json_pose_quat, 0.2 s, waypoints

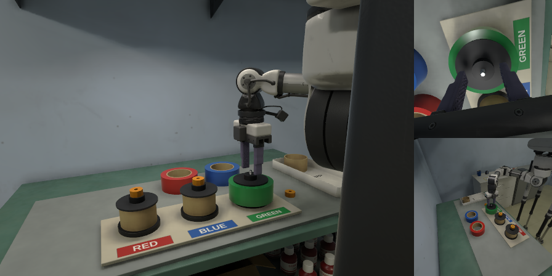R 636 -138 918, 1 0 -100, -100 5 -1, 50. Base. Camera 87 255 1140, 88 -42 -21, -44 -90 -4
{"arm": {"position": [0.636, -0.138, 0.918], "rotation": [0.002, -0.688, 0.725, -0.005], "gripper": 0.050}, "base": [0.000, 0.000, 0.000]}

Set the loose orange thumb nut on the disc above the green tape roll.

{"arm": {"position": [0.634, -0.165, 0.940], "rotation": [-0.001, -0.796, 0.605, -0.004], "gripper": 0.044}}
